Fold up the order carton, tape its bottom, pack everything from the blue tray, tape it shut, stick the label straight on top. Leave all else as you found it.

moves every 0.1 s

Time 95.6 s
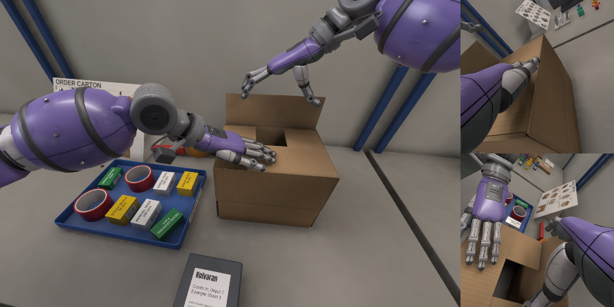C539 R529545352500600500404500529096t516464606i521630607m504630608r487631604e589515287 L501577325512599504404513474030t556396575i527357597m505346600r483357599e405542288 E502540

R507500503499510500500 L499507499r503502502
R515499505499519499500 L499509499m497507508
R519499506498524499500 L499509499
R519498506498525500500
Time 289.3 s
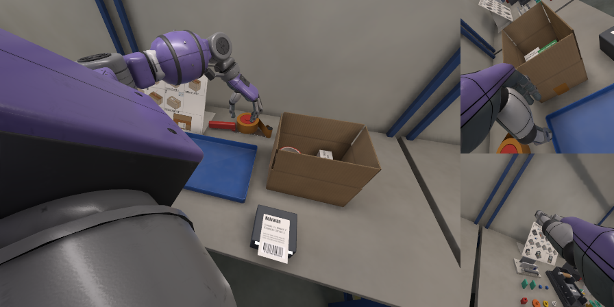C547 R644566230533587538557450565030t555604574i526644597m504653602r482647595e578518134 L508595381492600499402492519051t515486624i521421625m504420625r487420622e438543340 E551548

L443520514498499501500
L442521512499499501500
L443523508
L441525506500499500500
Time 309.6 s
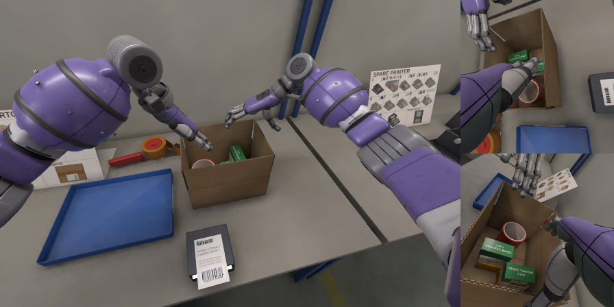C545 R518592370493600500400493503096t515464606i521630607m504631608r487631604e576559308 L466580329468591473431458441030t555396575i527357597m504347602r483355597e413552283 E486545

R500515502 L500515499
R500529503 L501529497
R499533504 L501533495
R497526508 L502527493
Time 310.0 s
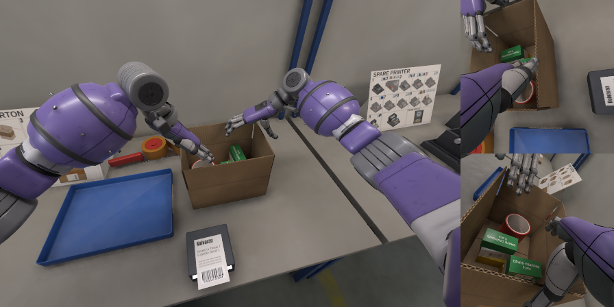C545 R518603371493600500400493503096t515464606i521630607m504631608r487631604e574563307 L466591327468591473431458441030t555396575i527357597m504347602r483355597e412557280 E486545

R497515514 L503516487
R496506517 L504506482
R497499511 L502499488
R499495502 L500495498
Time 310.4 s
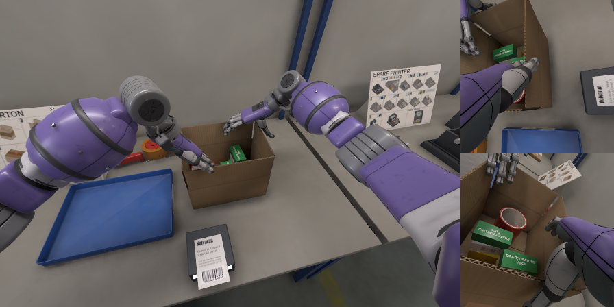C545 R517605377493600500400493503096t515464606i521630607m504631608r488631604e567561310 L468594322468591473431458441030t555396575i526356597m504347602r483355597e411560278 E486545

R502490495500499505500 L498485509
R503485492500499511500 L496477515
R502484494500498515500 L493474515501501498500
R500484498500497517500 L487477513503503495500
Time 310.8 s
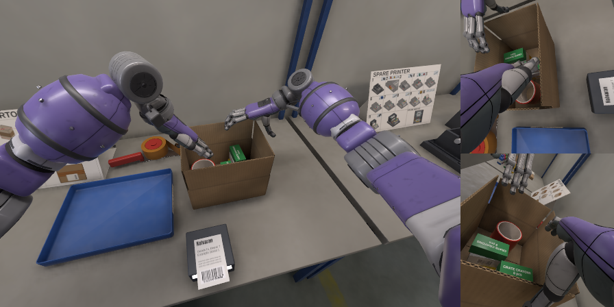C545 R517599374476597500403476500096t515464606i521630607m504631608r487631604e571563308 L465584328469592474429460442030t555396575i527357597m504347602r483355597e411555280 E486545

R499487501500498515500 L474492512506506490500
R498490501500499511500 L463509511509509486500
R499492500499499508500 L457517511510510483500
R499492500500498508500 L457518511511511483500
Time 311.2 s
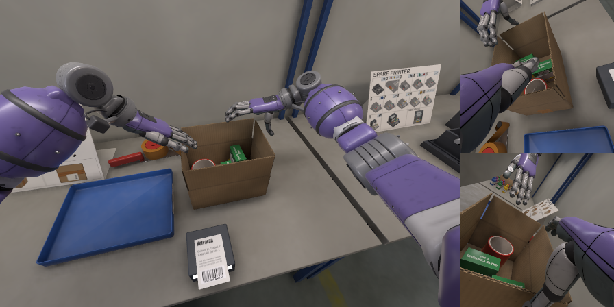C545 R516594374461592499408461498096t515464606i521630607m504631608r487631604e571564308 L451588334488599489416484448030t555396575i527357597m504347602r483355597e401559271 E486545

R500493501500498508500 L456520511511511483500
R500494501500499507500 L458520511511510483500
R500496501500499506500 L463524512509508486500
R500500500499499505500 L471529511506506491500
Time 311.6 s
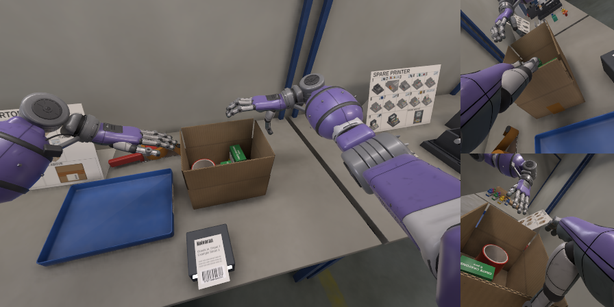C545 R516592375451587498413451496096t515464606i521630607m504631608r487631604e570564308 L435597339510599503409511460030t555396575i527357597m504347602r483355597e396565260 E486545

R500503500 L482535511503504495500
R500506500 L490536510
R500505500 L496524506
hold
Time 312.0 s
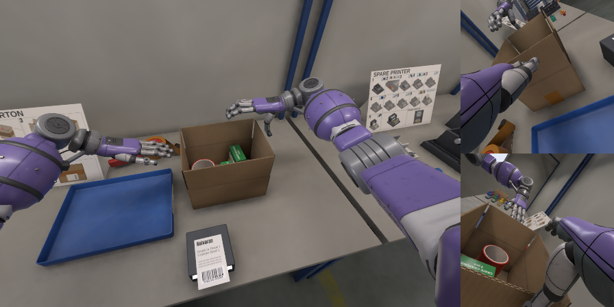C545 R515594375450587498413450496096t515464606i521630607m504631608r487631604e569564308 L431609342514599505409515462030t555396575i527357597m504347602r483355597e400569261 E486545

hold
L500500499
R499500500 L501501500
R491500498 L510500502
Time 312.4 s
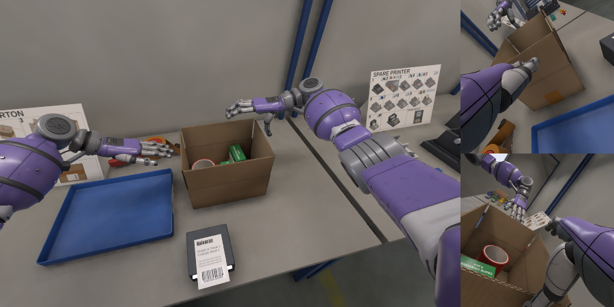C545 R515593375450587498413450496096t515464606i521630607m504631608r487631604e569564308 L431609342513599505409514462030t555396575i527357597m504347602r483355597e400569261 E486545

R482501495 L519500503
R480502495 L519501503500500501500
R483503496500500499500e499504498 L517501503
R481505496500500498500e498504499 L518502504500500501500m500499499
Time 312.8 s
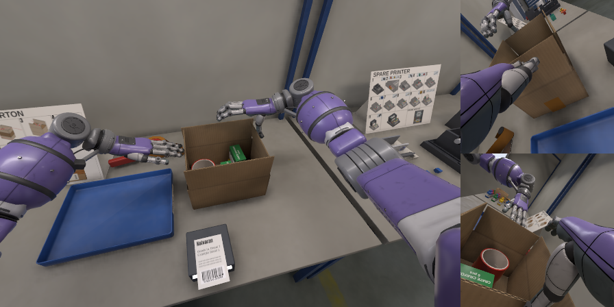C545 R507594373452587498413451496096t515463606i521630607m504631608r487631604e568567308 L439609344512599505408513462030t555396575i527357597m504347603r483355597e402570263 E486545

R479507495500500498500e495505499 L520503505499500502500
R478512495501500497500 L520506505499500504500m500499498
R479517496501500494500 L520509504498500505500
R480522496500500492500 L517513502498500505500
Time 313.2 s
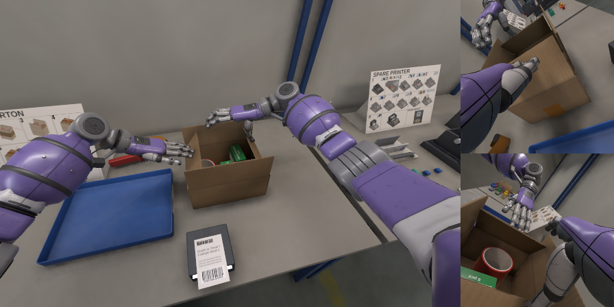C545 R499600371458591498409458496096t515463606i521630607m504631608r487631604e565568308 L447612345508600503408508462030t555396575i527357597m504346601r483355597e405571266 E486545

R483525497500500491500 L514514501498501505500e506500507
R488527499501500490500 L510514500498501505500
R491529499501500488500 L507514499498500505500
R494531499501500485500t501501501 L504515497498500504500m502502502
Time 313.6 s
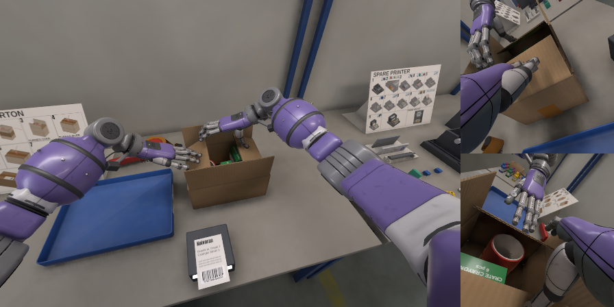C545 R494611370475597499403475496096t515463606i521630607m504631608r487631604e560569309 L450617345503600502408503461032t555396575i527357597m502342596r483355597e407571267 E486545

R497531500500500484500 L501514496498501503500m503505506
R499531501501501483500 L498513496m504506509
R501529501501501484500 L496511496m504507510
R503520500501500490500 L497507497m503507509
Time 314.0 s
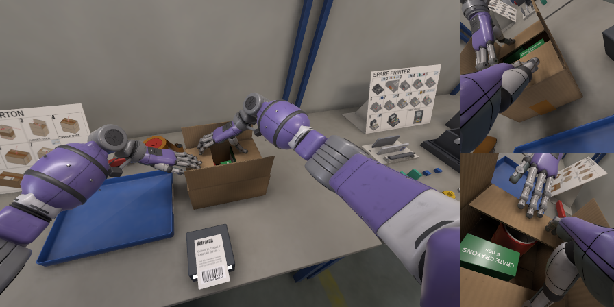C545 R494621370499600500400499496096t516464606i521630607m504632607r487631604e553567311 L450622343501600500408501462029t555396575i527357597m505347603r483355597e408573266 E486545

Rm499498501 Lm501502502
Lm499499498
Rm500497502
Rm500497502 L500500501
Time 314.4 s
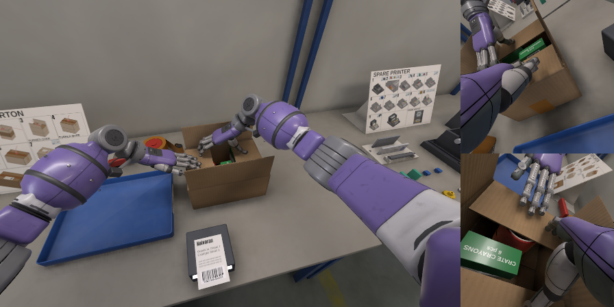C545 R494622370499600501400500496096t516464606i521630607m504632607r487631604e553567310 L450622343501600500407500462029t555396575i527357597m505347602r483355597e408573266 E486545

hold
Rm500497502 L498499499
Rt499500500m500496502 L491495487501498497500
Rm500496503 L483492475503496494500
R503505500t499499500 L478491469504496493500
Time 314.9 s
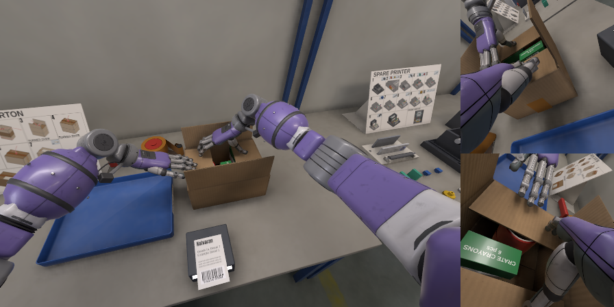C545 R494622370499600501400499496096t515464606i521630607m504632607r487631604e553567310 L446620338505600502409505459030t555396575i527357597m505347602r483355597e402574259 E486545

Rm500495503 L479490469503496492500
R503505501499501499500 L484490468503496492500
Rm501496503 L492490466503496493500
Rt498500501m500496503 L506490463503495493500
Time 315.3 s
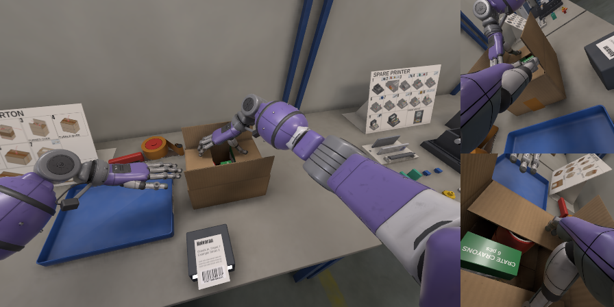C545 R494622370500600500400500496096t515463606i521630607m505631608r487631604e552567311 L440616324515599508413517455030t555396575i527357597m505347602r483355597e392574241 E486545

Rt497501501 L518490460504494493500
L526491461504493493500e486491458
Rt497501500m499495502 L530491466503494494500
Rt497501500 L535493478502496495500
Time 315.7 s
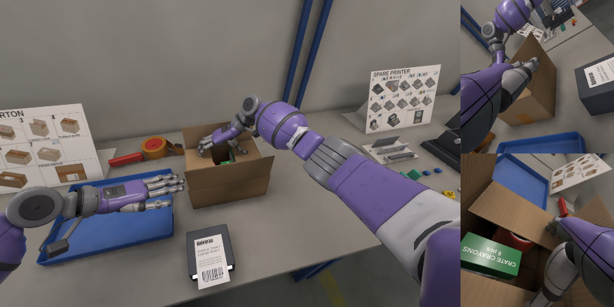C545 R494622370500600500400500497096t514463607i521630607m504631608r487631604e553567311 L450611308523596516420528448030t555396575i527357597m505347602r483355597e386571224 E486545

Rt498501500 L540495493501498497500
Rt499501500m500496502 L546497505
Rt500501500 L546498512
L544499516
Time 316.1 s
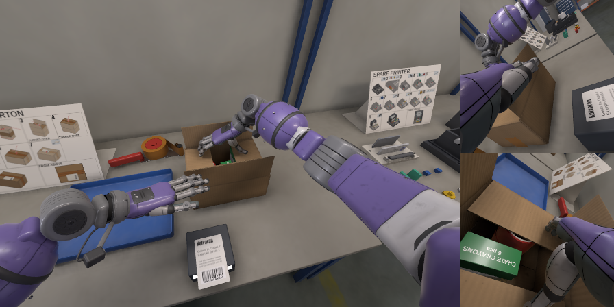C545 R494622370500600500400500497096t514464606i521630607m504630608r487631604e553567310 L468609308525595517421531446030t555396575i527357597m505347602r483355597e393579229 E486545

L538499518
L528499522
L519500525500500501500
Rt500500501 L508502527499500502500
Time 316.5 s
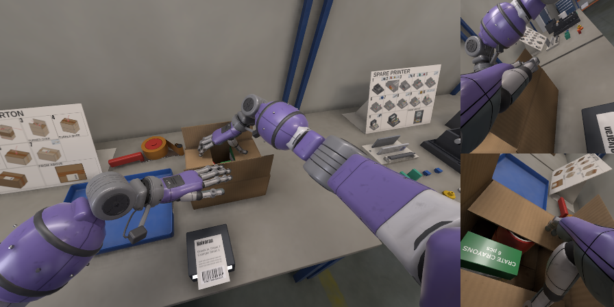C545 R494622370500600500400500497096t515464606i521630607m504630608r487631604e553567310 L481609316525595517421530447030t555396575i527357597m505347602r484355597e403586242 E486545

L500505528498500503500r498500500
L496509527497500503500
L495513524497499503500r496500501
L494517521497499504500r495501501
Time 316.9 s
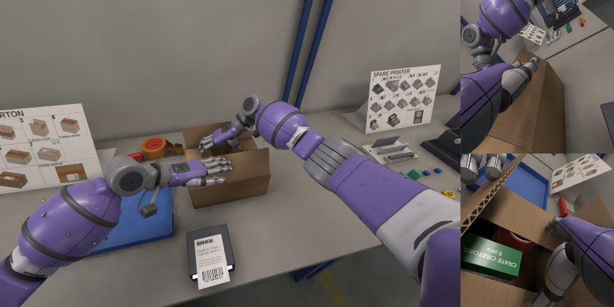C545 R494622370500600500400500496096t513464606i521630607m504630608r487631604e552567311 L480612327521597514420526446030t555396575i527357597m505347602r487353595e407585251 E486545

Rt502501500 L494520518497499504500
Rm500497502 L495524516495499506500r494502503
R503501500t503501501 L495527513494499507500r493503503
R503485500 L496526509494500507500
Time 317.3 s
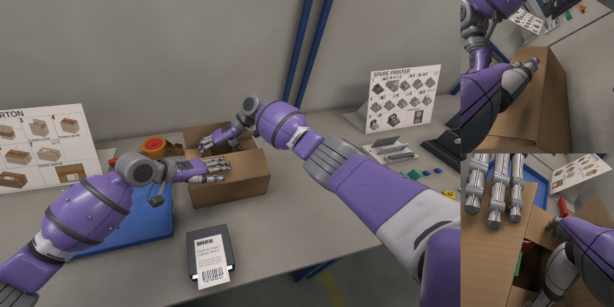C545 R494622370500600500400500496096t514464606i521630607m503630608r487631604e553567311 L478620334515598511419519445030t555396575i527357597m505347602r482352594e411585255 E486545

R503467500t503500501 L497522505494500507500r496503503
R501457501t501499500m501499501 L497514501r498504504
R500453501t499499500m501502499e509481507 Lm499501502r499504504
R500455500m500503498e507480507 Lr500503503
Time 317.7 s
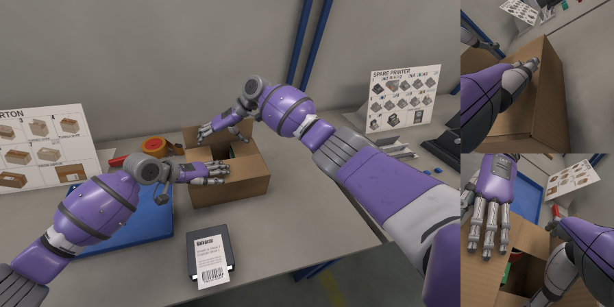C545 R494605370500600500400500497096t516464607i521630607m504628610r487631604e557562313 L477625335511599508418513445031t555396575i527357597m505344599r479355596e413585257 E486545

R501457501 Lm499503504r501503503
R500475500 L499505499m498503504r502503504
R500492500t500500499 Lr502504504
Lm498503504r503503504
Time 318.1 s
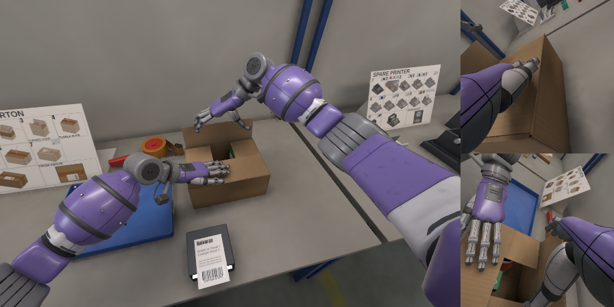C545 R494594370500600500400500497096t515463607i521630607m504630608r487631604e558557314 L478626335511599507418513445031t555396575i527357597m505344599r480356598e413585258 E486545

hold
Lr503503503
R505500504500507500500 L499506499m498504504r503502502
R511499508499517499500 L499508499m498504505
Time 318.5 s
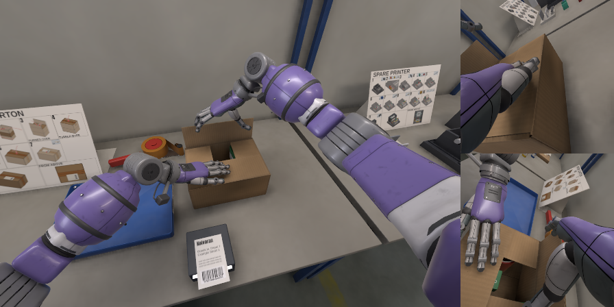C545 R495593371500600500400500501096t515463606i521630607m504630608r487631604e559557314 L478626335511599508418513445031t555396575i527357597m505345600r481356598e413585258 E486545

R515499510498523499500 L499508498m498503503r502502503
R515499510498524499500 Lm497504504
R516499511499525499500 L499507499m497506506r503502503
R516499511499524499500 L499507499497500503500m497506506r503502502
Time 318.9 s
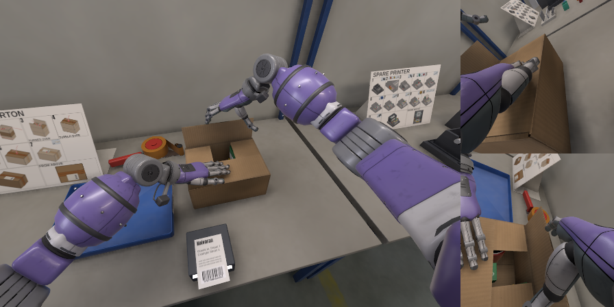C545 R502593375502600497406502535096t515463606i521630607m504630608r487631604e566559312 L478626336512599509418514445031t555396575i527356597m505345601r482356599e413585257 E486545

R515501510499524500500 Lm497505504r503501501
R512503508500523500500 Lm497506505r502501501
R508512502501521500500 Lm497505503
R502520495502519500500 Lm498505504r501501501
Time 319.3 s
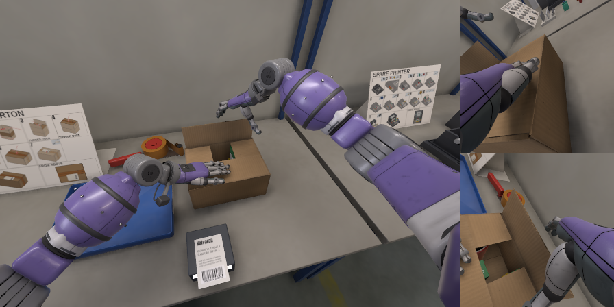C545 R507595377501600497424503565096t515463606i521630607m504630608r487631604e572561309 L478626336512599509418515445031t555396575i527357597m504345601r483356598e413585257 E486545

R500523487503515500500e515513487 Lm498503501r501501500
R500519480503512500500 Lm498504503
R503516474501508500500 Lm498505503r500501501
R505514471500504500500 Lm498505505
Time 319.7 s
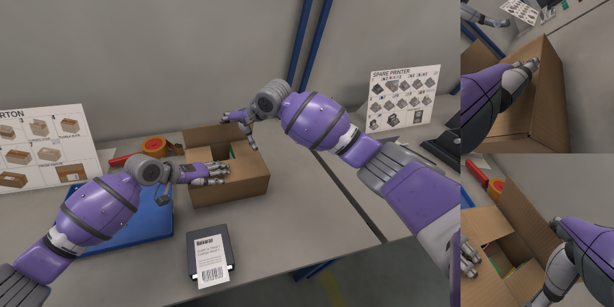C545 R507602370500600501438499578096t515463606i521633605m504630608r487631604e579566303 L478626336511599508418514445031t555396575i527356596m504345598r483355596e413585258 E486545

R508515469499502500500i501496502 Lm498505506r500501501
R510518469i501494504 Lm498505507r500502503
R511522474496499498500i501492506 Lm498506507
R511525478494499497500i501491507 Li500502502r500503504
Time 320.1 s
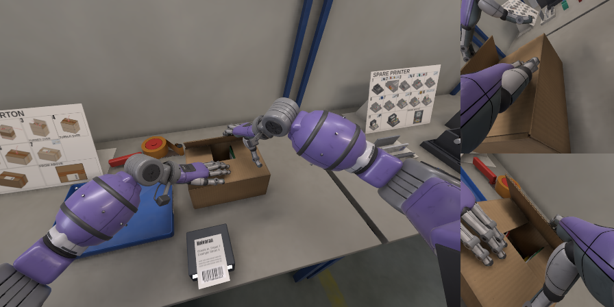C545 R510608358499600501439498579096t515463606i521635603m504632607r487631604e587570296 L478626336511599508418514445031t555396575i527356596m504345598r483355597e413585258 E486545

R509530487492500497500i500490508m500498502 Lm499506508
R507534496492500497500 Lm499507508
R505528500493500498500i498491506m500498502 Lm499507508
R503515501m500497502 Lm499507508
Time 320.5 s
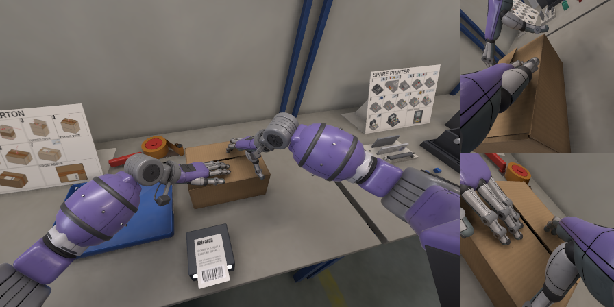C545 R512618354500600494438505579096t515463606i522627609m505632607r487631604e587572294 L478626336511599508418514445031t555396575i527356596m504345599r483355598e413585258 E486545

Li500501502m500507508r500502502
Ri499499501m498497502 Lm500507509
Lm500508509
R502495501i499500500 L499497494i500501500m500508509
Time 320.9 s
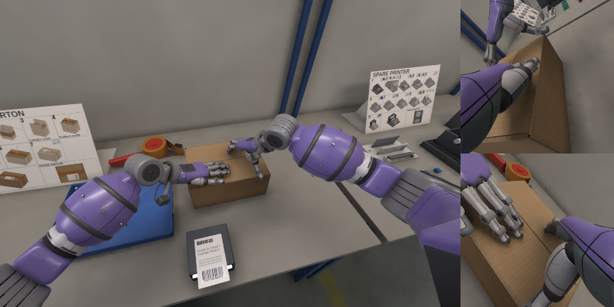C545 R512619355500600494439505579096t515463606i521626610m505631607r487631604e587572294 L478626336511599509418514445031t555396575i527356597m504345600r483356598e413585258 E486545

R502480501i499501500m498496503 L500484487i500501501m500509510r499501502
R502468501i499501499 L499472483
R501463500i499501499m499499501 L496467481i500499499r500499499
R500464500499500499500m500502499 L488466481m501505505
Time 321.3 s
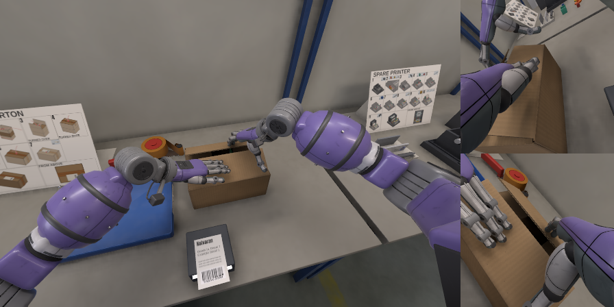C545 R513607354501600492439507579096t515463606i520628608m503628610r487631604e588568296 L477616329509599507418512444026t555396575i527357598m504353609r482356599e409583256 E486545

R499464500m501502498 L480463481m501497496
R499464500i500501499 L474462480m501494494r500500499
R500464500i501501499 L472462480m500493493
R500476500 L481474485m500496496r500500499
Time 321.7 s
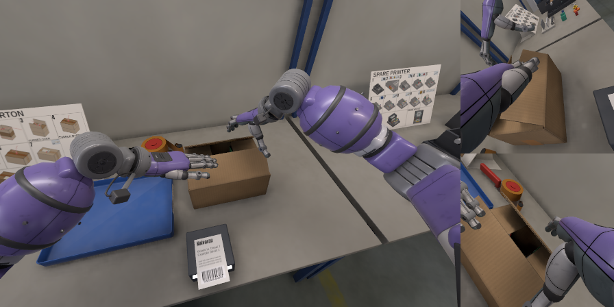C545 R513592354502600492439507579096t515463606i520629607m504630608r487631604e587563300 L467600321509599506418511444029t555396575i527356597m505348604r483359602e398576251 E486545

R500489500 L492488493r500500499
Lr500496495
hold
hold
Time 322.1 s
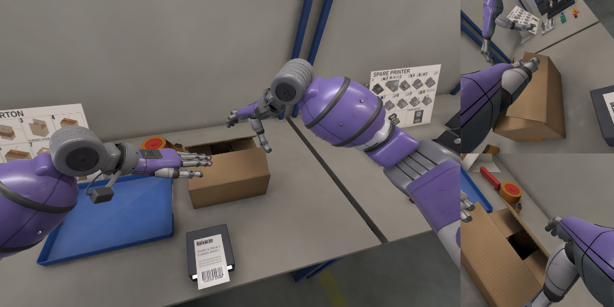C545 R513589354502600492439508579096t515463606i521629607m504630608r487631604e587562301 L465596319509599506418511444030t555396575i527356597m505347602r483359602e396574250 E486545

R500501500
Re502497501
R500502500 L499501500
hold
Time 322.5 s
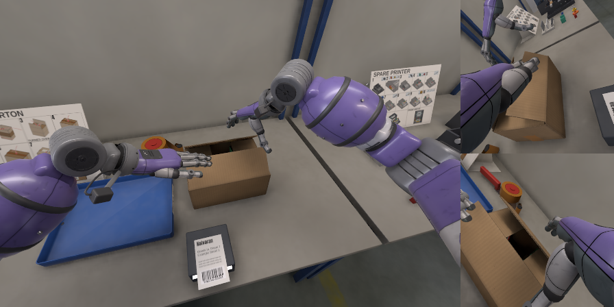C545 R513589354502600492439508579096t515463606i521629607m504630608r487631604e588561301 L465596319509599506418511444030t555396575i527356597m505347602r483359602e396574250 E486545

hold
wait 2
B500501500
B500504500
B501508500
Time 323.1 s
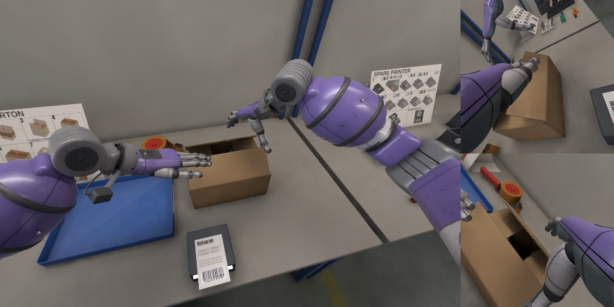C545 R513589354502600492439508579096t515463606i521629607m504630608r487631604e588561301 L465596319509599506418510444030t555396575i527356597m505347602r483359602e396574250 E486545

B502512499
B502516499
B502519500
B503523500
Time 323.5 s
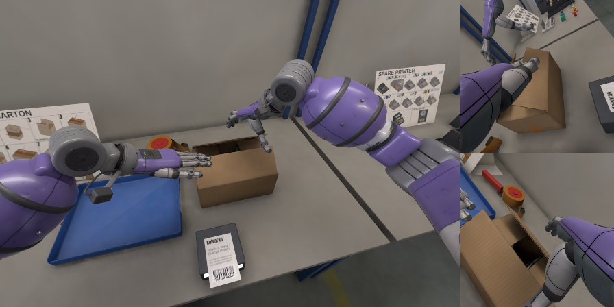C545 R513589354502600492439508579096t515463606i521629607m504630608r487631604e589561301 L465596319509599506418510444030t555396575i527356597m505347602r483359602e397574250 E486545

B503526499
B503528499
B504530499
B504533499
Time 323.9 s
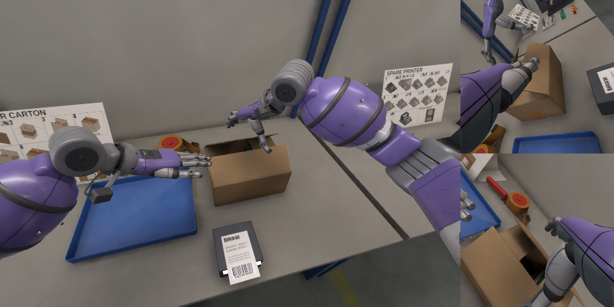C545 R513589354502600492439508579096t515463606i521629607m504630608r487631604e589561301 L465596319509599506418511444030t555396575i527356597m505347602r483359602e398574250 E486545

B504535499
B504536499
B505537499
B505539499
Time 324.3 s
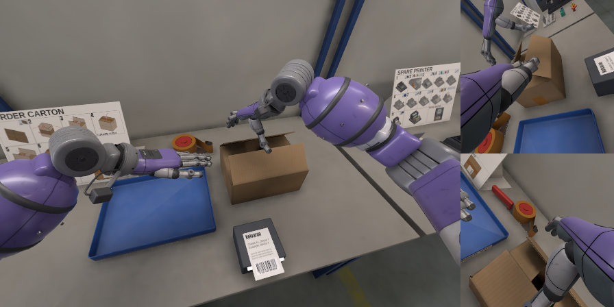C545 R513589354502600492439508579096t515463606i521629607m504630608r487631604e590561301 L465596319509599506418511444030t555396575i527356597m505347602r483359602e398574250 E486545

B505539499
B505540499
B504539499
B504538499
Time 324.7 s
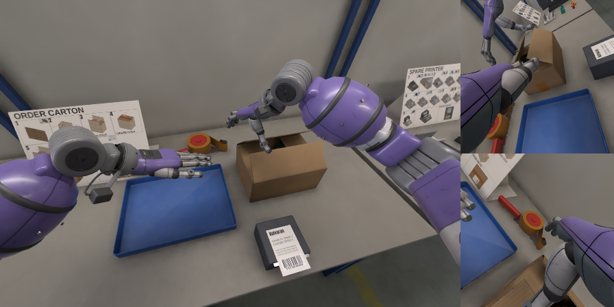C545 R513589354502600492439508579096t515463606i521629607m504630608r487631604e590561301 L465597319509599506418511444030t555396575i527356597m505347602r483359602e399574250 E486545

B504537499
B505536499
B504534500
B504532500
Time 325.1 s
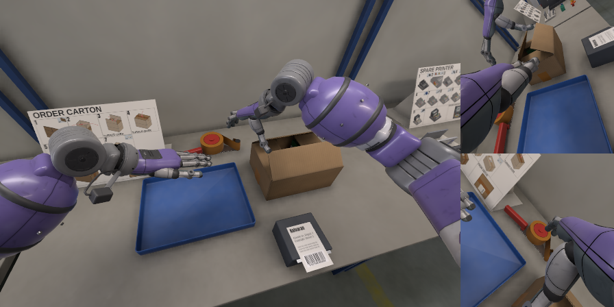C545 R513589354502600492439508579096t515463606i521629607m504630608r487631604e590561301 L465597319509599506418511444030t555396575i527356597m505347602r483359602e398574250 E486545

Lr499497496 B504528499
L502500500 B503526499
B503523499
B502521500
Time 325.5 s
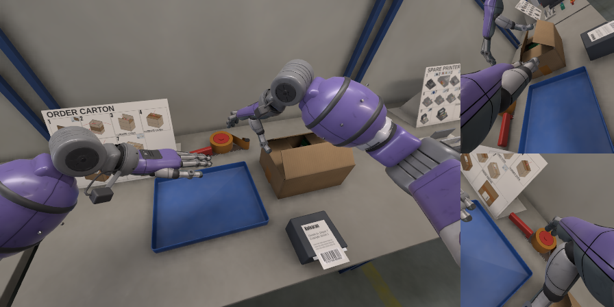C545 R513589354502600492439508579096t515463606i521629607m504630608r487631604e589561301 L465597319509599506418511444030t555396575i527356597m505347602r482359602e397574250 E486545

B502517500
B502513500
B501509499
B500505499
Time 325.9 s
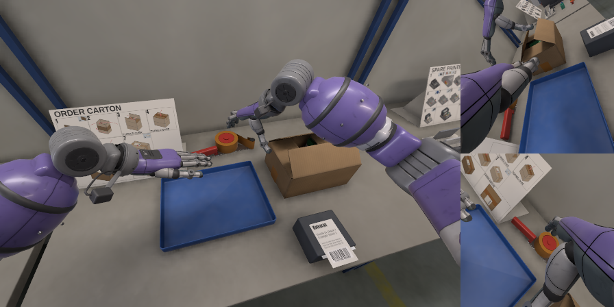C545 R513589354502600492439508579096t515463606i521629607m504630608r487631604e588561301 L465597319509599506418511444030t555396575i527356597m505347602r482359602e397574250 E486545

hold
hold
hold
hold
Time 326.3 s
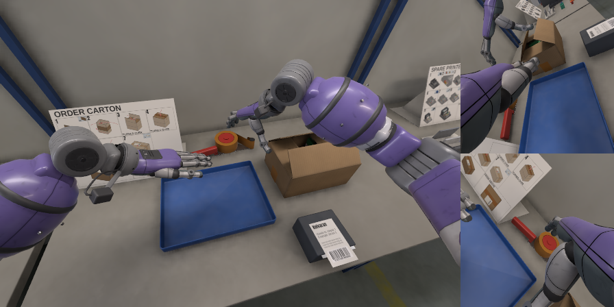C545 R513589354502600492439508579096t515463606i521629607m504630608r487631604e587561301 L465597319509599506418511444030t555396575i527356597m505347602r482359602e396574250 E486545

hold
hold
R500506500499500500500e499506501 L500505500499500500500
R500516500e498518502 L500515499e498513502
